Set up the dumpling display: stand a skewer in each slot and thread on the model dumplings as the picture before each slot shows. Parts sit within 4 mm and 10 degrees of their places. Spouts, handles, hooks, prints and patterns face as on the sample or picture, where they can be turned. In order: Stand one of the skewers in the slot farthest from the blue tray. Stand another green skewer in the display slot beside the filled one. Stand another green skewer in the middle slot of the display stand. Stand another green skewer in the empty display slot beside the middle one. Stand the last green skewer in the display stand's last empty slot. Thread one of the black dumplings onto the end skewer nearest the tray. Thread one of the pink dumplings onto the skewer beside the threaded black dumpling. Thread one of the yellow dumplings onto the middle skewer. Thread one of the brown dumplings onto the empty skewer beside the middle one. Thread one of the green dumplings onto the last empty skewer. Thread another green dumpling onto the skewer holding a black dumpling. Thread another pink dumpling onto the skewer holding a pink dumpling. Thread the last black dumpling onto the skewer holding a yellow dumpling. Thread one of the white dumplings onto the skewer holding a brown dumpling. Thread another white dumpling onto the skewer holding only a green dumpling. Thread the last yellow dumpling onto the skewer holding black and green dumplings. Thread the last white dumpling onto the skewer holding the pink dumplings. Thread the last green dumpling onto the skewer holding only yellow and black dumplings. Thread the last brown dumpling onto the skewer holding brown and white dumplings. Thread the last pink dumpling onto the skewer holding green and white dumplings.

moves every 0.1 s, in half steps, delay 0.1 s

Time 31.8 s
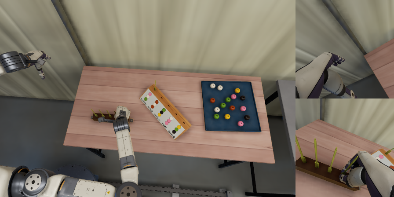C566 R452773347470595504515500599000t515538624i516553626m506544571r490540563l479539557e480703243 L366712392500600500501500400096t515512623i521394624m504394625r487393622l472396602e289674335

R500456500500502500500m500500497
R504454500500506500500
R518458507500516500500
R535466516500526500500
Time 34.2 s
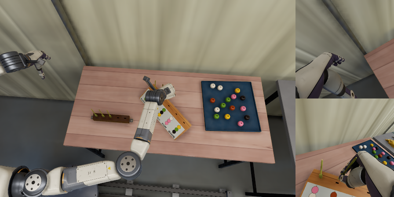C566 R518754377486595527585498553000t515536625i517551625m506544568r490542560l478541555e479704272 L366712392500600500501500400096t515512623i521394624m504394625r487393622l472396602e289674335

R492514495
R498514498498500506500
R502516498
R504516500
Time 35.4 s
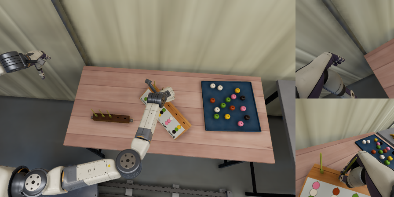C566 R518763376481595525585503553000t515536625i517551625m506544568r490542560l478541555e479704273 L366712392500600500501500400096t515512623i521394624m504394625r487393622l472396602e289674335

R500520500
R500526500
R502524500
R500514500
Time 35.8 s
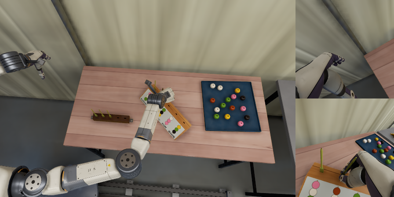C566 R518767376481595525585503553000t515536625i517551625m506544568r490542560l478541555e479705274 L366712392500600500501500400096t515512623i521394624m504394625r487393622l472396602e289674335

hold
R500502500
hold
hold
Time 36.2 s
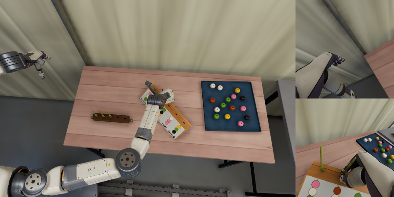C566 R518767376481595525585503553000t515536625i517550625m506544568r490542560l478541555e479705274 L366712392500600500501500400096t515512623i521394624m504394625r487393622l472396602e289674335

Rt501504499i500499500
Rt500499500i500501500
Rt500498500i500502501
Rt500496500i499504501
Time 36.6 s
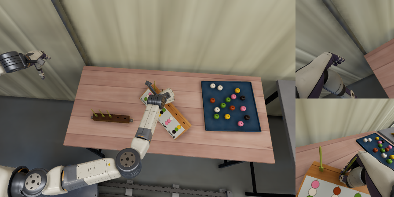C566 R518767376481595525585503553000t515535625i517551625m506544568r490542560l478541555e479705274 L366712392500600500501500400096t515512623i521394624m504394625r487393622l472396602e289674335

Rt500491499i498514501m500500502r500500501l500500501
Rt500491499i498518500m500500504r500499503l501499503
Rt500497500i499509499m500500505r500498503l501498503
Rt500503500i500502499m500500502r500499503l501499503
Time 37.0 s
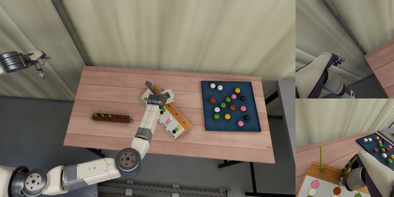C566 R518768376481595525585503553012t515527624i515564626m506544571r490541562l478540556e479705274 L366712392500600500501500400096t515512623i521394624m504394625r487393622l472396602e289674335

R502490498m500500502r500500502l500500502
R507476492r500500502
R505460482500494500500m500500502r500500502l500500501
R500450472502484500500
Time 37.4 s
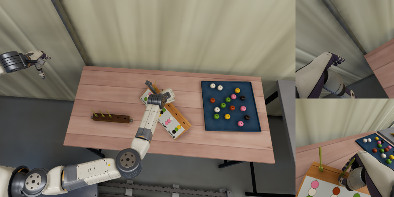C566 R518765375481595525585503553008t515531624i516563625m507544573r490540565l478539559e479704272 L366712392500600500501500400096t515512623i521394624m504394625r487393622l472396602e289674335

R481454457502474500500
R454466443500468498500
R428480437500466498500
R412492442500468500500
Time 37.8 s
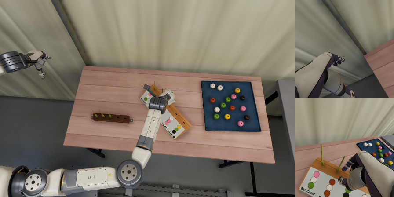C566 R512756366478595522573502568008t515531624i516563625m507544574r490540566l479539559e481703257 L366712392500600500500500400096t515512623i521394624m504394625r487393622l472396602e289674335

R403502449500470500500e497504428
R397508457500470500500e494508437 Le502504500
R394510463500472500500
R392514469500474500500
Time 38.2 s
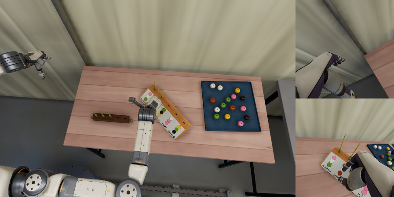C566 R492756355474595517557501582008t515531624i516563625m507544574r490540566l479539559e480704244 L366712392500600500501500400096t515512623i521394624m504394625r487393622l472396602e289674335

R390518473500474500500
R389516479500474500500
R389518482500474500500e499504492 Le500500502
R389520486500474500500
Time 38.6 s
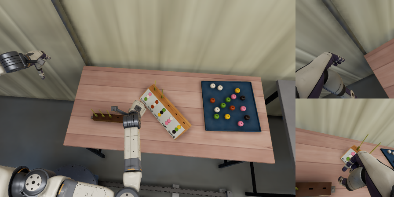C566 R469760350473595512541500591008t515531624i516563625m507544574r490540566l479539559e479703239 L366712392500600500500500400096t515512623i521394624m504394625r487393622l472396602e289674335

R394522491500472500500
R398528493500470500500
R416532496500474500500
R448536499500482500500
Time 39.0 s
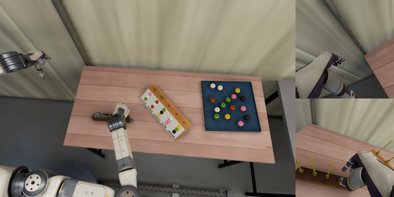C566 R447765348471596507522500598008t515531624i516563625m507544574r490540566l479539559e480703243 L366712392500600500501500400096t515512623i521394624m504394625r487393622l472396602e289674335

R474536500500488502500
R488536501
R492528501
R496514500
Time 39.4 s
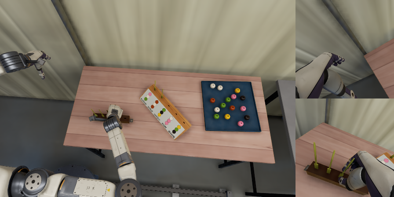C566 R441772347470595504515500599008t515531624i516563625m507544574r490540566l479539559e480703247 L366712392500600500501500400096t515512623i521394624m504394625r487393622l472396602e289674335

hold
hold
hold
Rt500505500i500496500
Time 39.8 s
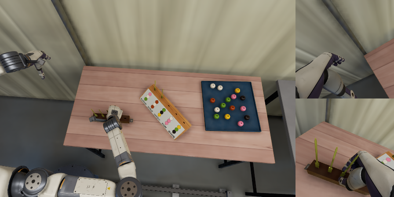C566 R441773347470595505515500599008t515531624i516563625m507544574r490540566l479539559e480703247 L366712392500600500501500400096t515512623i521394624m504394625r487393622l472396602e289674335

hold
Ri500495500
Rt500505500i501495500
Rt500504500i501495500
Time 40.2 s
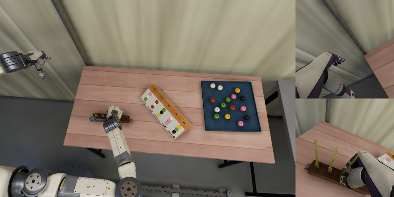C566 R441773347470595505515500599000t515536624i516558626m507544574r490540566l479539559e480703247 L366712392500600500501500400096t515512623i521394624m504394625r487393622l472396602e289674335

Rt500504500i501495500
Rt499505500i500495500
Rt500502499i500498499
Rt500505498i500495498m500500498r500500498l500500499
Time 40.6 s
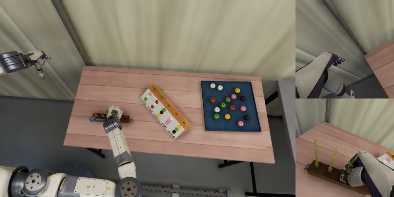C566 R441773347470595505515500599000t515539625i516555627m507544574r490540566l479539559e480703247 L366712392500600500501500400096t515512623i521394624m504394625r487393622l472396602e289674335

Ri501495497m500500497r500500497l501500497
R500492500t501510498i501494498
R500476500t501509498m500500497r500500497
R500460500500502498500m500500497l500501498
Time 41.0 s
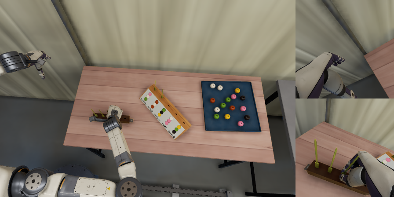C566 R441771347470595505515500599000t515540625i516555626m507544571r490540563l479539556e480703246 L366712392500600500501500400096t515512623i521394624m504394625r487393622l472396602e289674335

R500452500500504498500
R514454503500512500500t500506498i501492497m500500498r500501498e495504484
R538460507500522500500e495506482
R565470510500530500500e497506482
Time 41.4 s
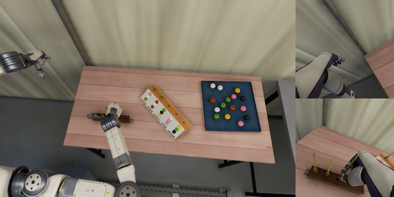C566 R444762348472596507524500597000t515540625i516554626m507544568r490541561l479540555e480703243 L366712392500600500501500400096t515512623i521394624m504394625r487393622l472396602e289675335

R587478516502532500500
R601486519502530500500
R607490519500528500500
R609492519500526500500
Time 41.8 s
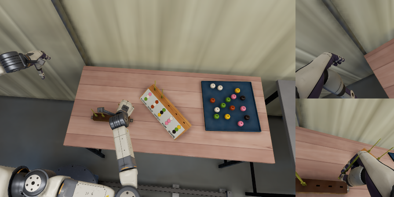C566 R464758352474595514544499590000t515540625i516554626m507544568r490541560l479540555e479703241 L366712392500600500500500400096t515512623i521394624m504394625r487393622l472396602e289674335

R605494519500526498500
R607492519502526498500
R605494519502526498500e501504518
R605494519500526498500e500504524
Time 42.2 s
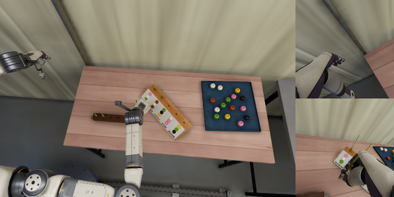C566 R487757356477595519560499580000t515540625i516554626m507544568r490541560l479540555e480703244 L366712392500600500501500400096t515512623i521394624m504394625r487393622l472396602e289675335

R605494519500526498500e502502530
R607494519502528500500e504500536
R605498519502528500500
R603496519502528498500
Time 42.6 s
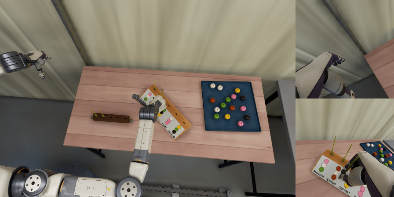C566 R509756360481595524575499567000t515540625i516554626m507544568r490541560l479540555e481703252 L366712392500600500501500400096t515512623i521394624m504394625r487393622l472396602e289675335

R597494519500526498500
R581496515500522498500
R557498512500516498500
R534498506500510498500
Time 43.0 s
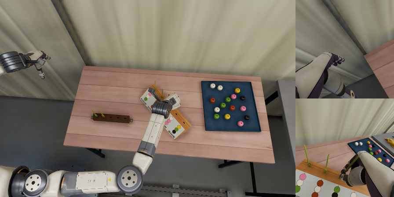C566 R526755363485595526584498554000t515540625i516554626m507544568r490541560l479540555e481703260 L366712392500600500501500400096t515512623i521394624m504394625r487393622l472396602e289675335

Rt501507498i501492498
hold
R500500500
hold
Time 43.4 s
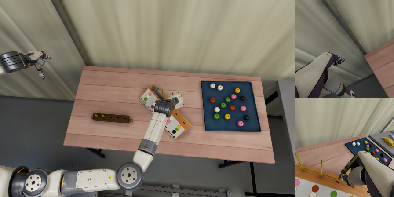C566 R528754364486595527585498553000t515540625i516554626m507544568r490541560l479540555e480703262 L366712392500600500501500400096t515512623i521394624m504394625r487393622l472396602e289675335

R496504500
R488508497
R486512495
R490512497
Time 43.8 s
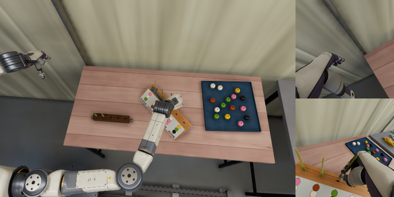C566 R526756363486595527585497553000t515540625i516554626m507544568r490541560l479540555e481703260 L366712392500600500501500400096t515512623i521394624m504394625r487393622l472396602e289675335

R498514498500498500500
R502518500
R506518500
R506518500
